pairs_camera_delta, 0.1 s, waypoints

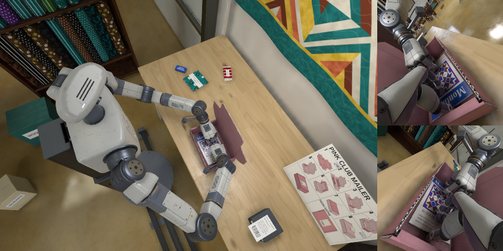R 155 165 1236, 13 28 95, -36 -88 31, 30, tips 17 -4 125, 20 40 114, 5 42 112, -11 44 112, -28 57 109. L 117 80 1273, 18 42 89, -36 -81 46, 30, tips 24 5 125, 20 -40 114, 5 -41 112, -11 -43 113, -28 -57 109. Base. Camera 2021, -2 -40 -92

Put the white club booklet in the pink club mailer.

R: position x=+0 y=+4 z=-1 rotation rx=+0.1 ry=-0.2 rz=+0.0 grip=-17 thumb thumb_x=+4 thumb_y=+8 thumb_z=+1 index index_x=+0 index_y=+0 index_z=+0 middle middle_x=+0 middle_y=+0 middle_z=+0 ring ring_x=+0 ring_y=+0 ring_z=+0 little little_x=+0 little_y=+0 little_z=+0 | L: position x=-1 y=-3 z=+3 rotation rx=-0.3 ry=+0.1 rz=+0.0 grip=-9 thumb thumb_x=-8 thumb_y=-9 thumb_z=+2 index index_x=+0 index_y=+0 index_z=+0 middle middle_x=+0 middle_y=+0 middle_z=+0 ring ring_x=+0 ring_y=-1 ring_z=+0 little little_x=+0 little_y=-1 little_z=+0 | base forward=+0 left=-1 turn_left=+0.0
